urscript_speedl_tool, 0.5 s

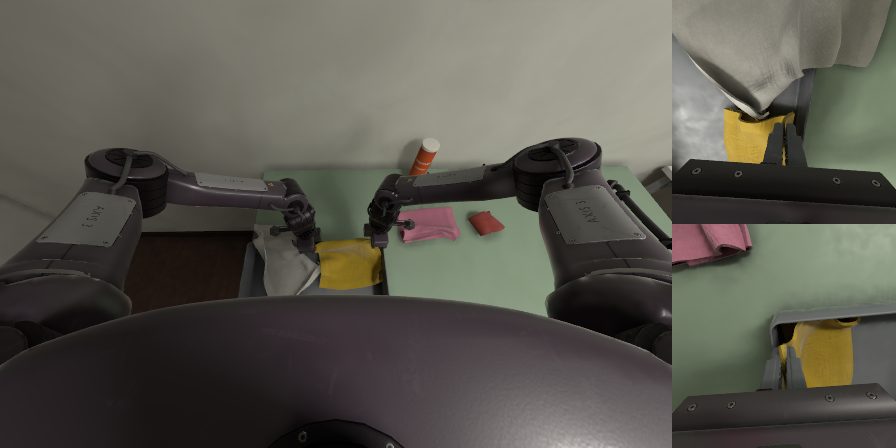R 135 736 315, 0 100 0, 1 0 -100, 5. L -85 733 298, 7 100 0, -1 0 100, 3. Base. Head 0 62. Camera 851, 0 88 47, 100 0 0

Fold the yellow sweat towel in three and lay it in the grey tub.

speedl(in_tool([-0.008, 0.001, 0.000, 0.00, 0.00, 0.00]), a=5) # right
rq_move(253) # right
speedl(in_tool([0.007, 0.000, 0.003, -0.01, -0.01, -0.02]), a=5) # left
rq_move(255) # left
set_base([0.000, 0.000, 0.000])
set_head([0.00, 0.00])
